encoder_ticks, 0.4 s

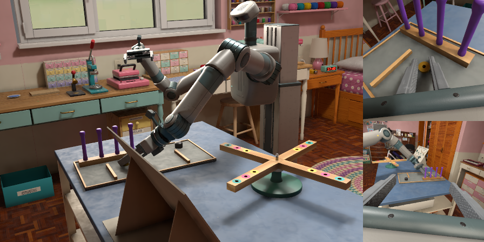R joints 52 29 -2 100 -71 85 -26, 617 -166 292, 13 99 -10, 99 -13 -5, 128. L joints -59 135 -2 68 53 43 -116, 772 545 26, 69 -45 -57, -54 -84 0, 27. Torso joints 518. Base. Camera 827 1809 548, -20 -93 -29, -97 22 -4
2635,2375,2026,3188,1238,3012,1751,128,1374,3585,2030,2818,2655,2542,724,27,518,0,0,2048

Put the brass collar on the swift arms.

2636,2376,2026,3189,1238,3012,1753,128,1504,3553,1958,2909,2662,2463,738,0,517,0,0,2048
